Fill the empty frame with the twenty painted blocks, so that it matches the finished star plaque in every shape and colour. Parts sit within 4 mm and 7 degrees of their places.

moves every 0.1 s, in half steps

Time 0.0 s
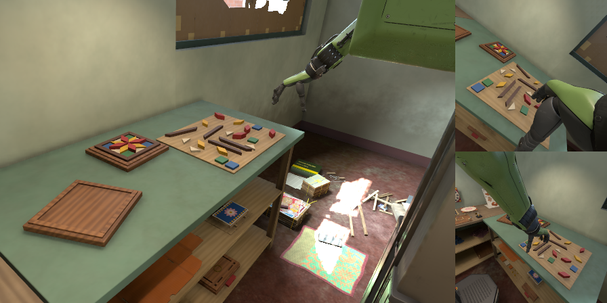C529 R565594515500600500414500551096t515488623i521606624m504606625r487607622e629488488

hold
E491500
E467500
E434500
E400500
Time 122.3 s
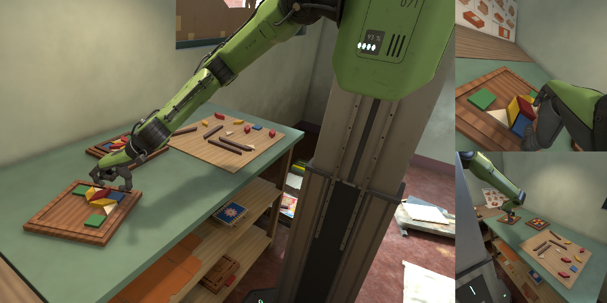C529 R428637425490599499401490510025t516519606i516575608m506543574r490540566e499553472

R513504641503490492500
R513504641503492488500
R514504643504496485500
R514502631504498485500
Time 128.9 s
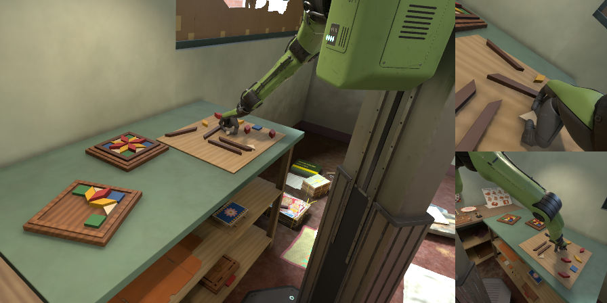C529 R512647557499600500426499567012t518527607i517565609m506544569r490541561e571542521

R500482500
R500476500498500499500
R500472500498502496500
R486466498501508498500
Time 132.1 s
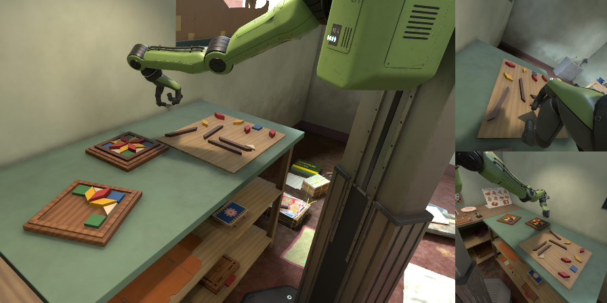C529 R450607518502600502584497554012t518527607i517565609m506544569r490541561e498549483

B500500555
B500500564
R500500497 B500500571
B500500576
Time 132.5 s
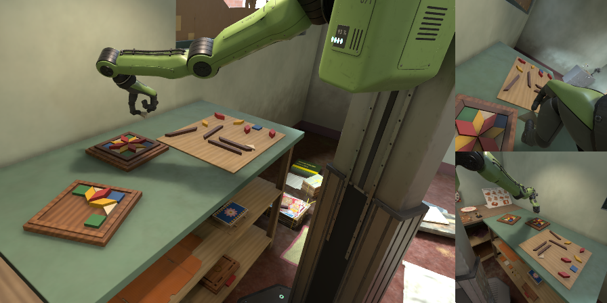C529 R432607490502600503573497568012t518527607i517565609m506544569r490541561e486549466

B500500580
B500500583
B500500585
B500500584
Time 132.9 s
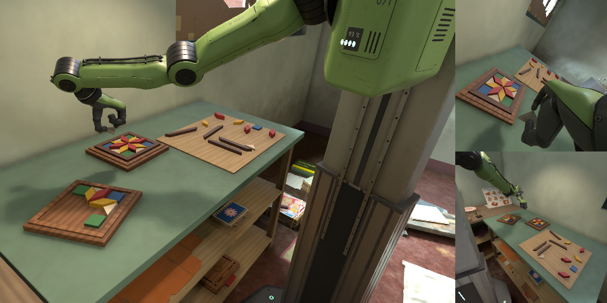C529 R417607451501600503555497584012t518527607i517565609m506544569r490541561e476549441

B500500581
B500500576
B500500570
B500500562
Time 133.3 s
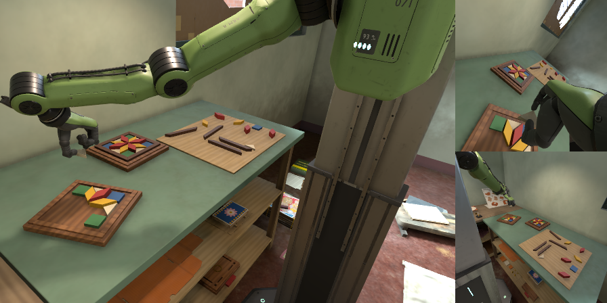C529 R412607419501600503538497592012t518527607i517565609m506544569r490541561e471549416

B500500553
B500500543
R498500502 B500500532
B500500520
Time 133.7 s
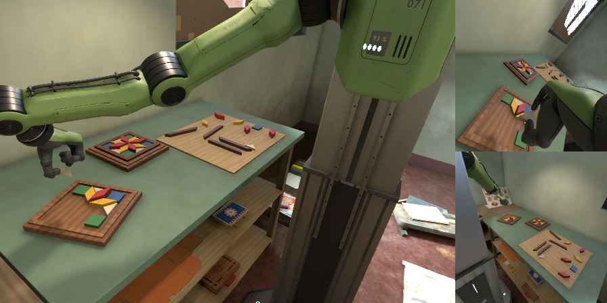C529 R412607395500600503525497597012t518527607i517565609m506544569r490541561e471549401

B500500508
R498500504
hold
hold
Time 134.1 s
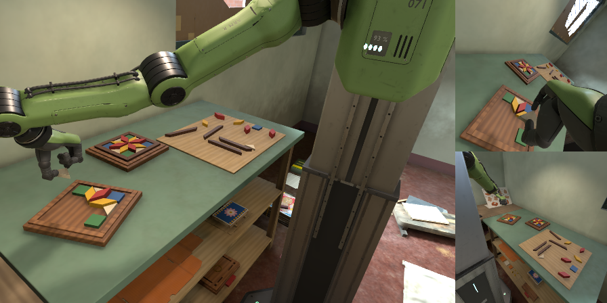C529 R412607394500600503524497597012t518527607i517565609m506544569r490541561e471549400

hold
hold
R500504500
R500514500e500514500
R500530500e500532500
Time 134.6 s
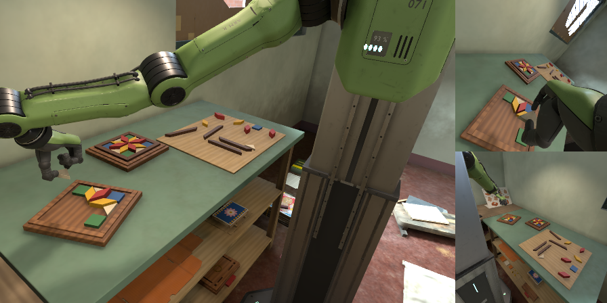C529 R412608394500600503524497597012t518527607i517565609m506544569r490541561e471549400

R502544500e500546500
R500554500e502546498
R500556500e502546498
R500550500e500546498
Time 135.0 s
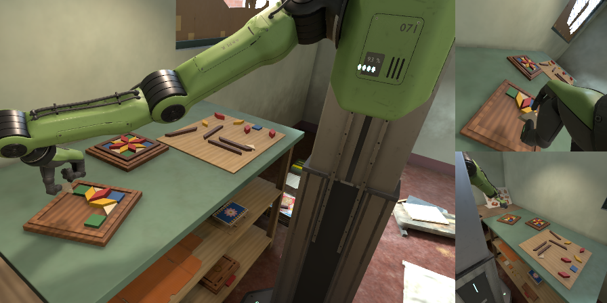C529 R412619394500600503525497597012t518527607i517565609m506544569r490541561e471559399

R500548498i501496497m500500499r500500499e500546500
R500544498e500546500
R500546498e500546500
R500544500e500546500
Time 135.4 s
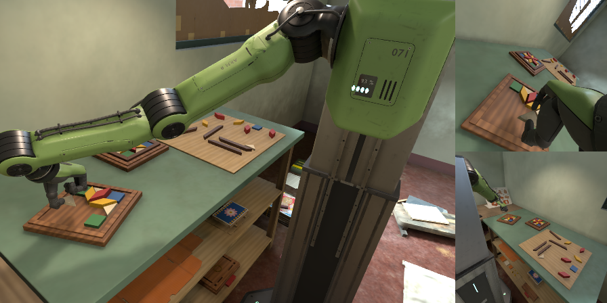C529 R412629394500600503524497597012t518527607i518565608m506544568r490541560e471569399

R500538500e500544502
R500522500e498534502
hold
R500500500
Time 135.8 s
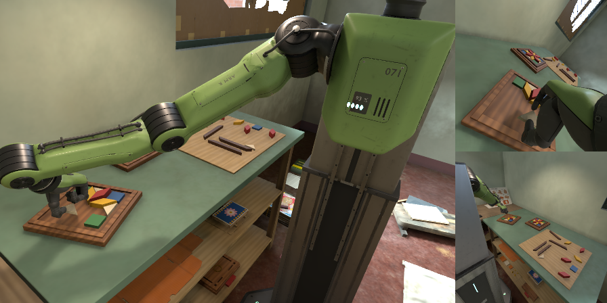C529 R412634394500600503525497597012t518527607i518565608m506544568r490541560e471576400

hold
hold
hold
R500504504
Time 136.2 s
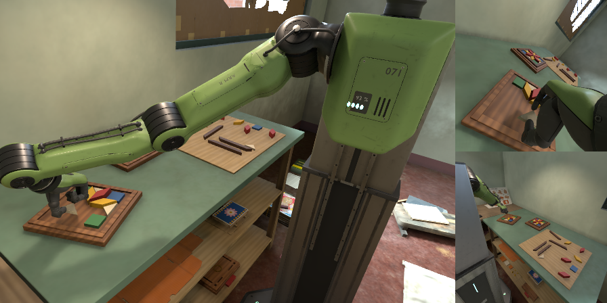C529 R412634394500600503524497597012t518527607i518565608m506544568r490541560e471575400

R498508508
R498514510
R500520508
R500528506
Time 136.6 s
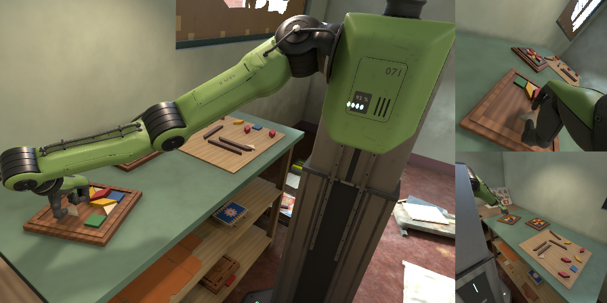C529 R412637396500600503524497597012t518527607i518565608m506544568r490541560e471575400

R502532504498500500500
R500530500
R500526500498500502500e502500492
R500518500498500502500
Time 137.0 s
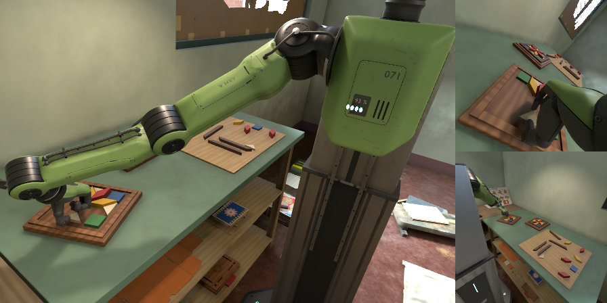C529 R412643396500600502525498597012t518527607i518565608m506544568r490541560e472577399

R500510500
hold
R500504500
hold
